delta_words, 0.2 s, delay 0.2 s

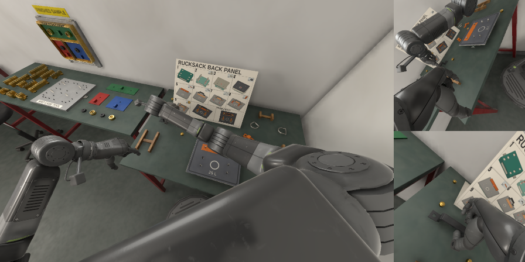R -150 570 489, 0 100 0, 28 0 96, 27, tips 16 17 107, 16 76 107, 6 44 74, -10 40 66, -21 40 60. L -282 506 209, 0 100 0, -79 0 -62, 55, tips 15 1 125, 15 -94 126, 6 -44 74, -10 -40 66, -21 -39 59. Base. Head -23 55. Camera 1464, 0 82 57, 100 0 0

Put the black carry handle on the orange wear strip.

R right 2 down 19 tipnear 1 cw 2 open 1t500499500i500500500m500500501r500500499l500500500 L right 0 close 1t500500500i500500500m500500500r500500499l500500499 B500500500
